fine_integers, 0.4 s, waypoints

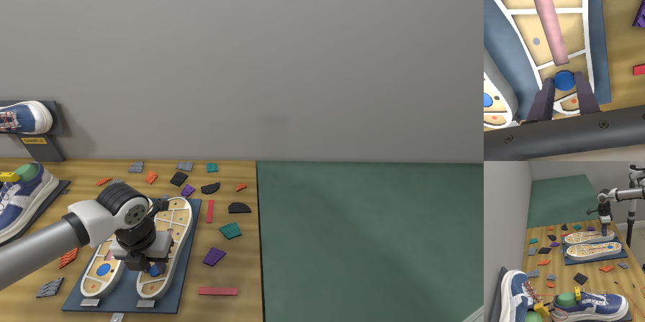R 557 56 850, 0 1 -100, -46 -89 -1, 28. Base. Camera 249 -35 1368, 72 -32 -62, -40 -91 0
55722,5627,85029,-30461,7380,46,2794,0,0,0

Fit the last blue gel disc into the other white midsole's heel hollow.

55693,5618,84640,-30467,7372,42,2506,5,3,0
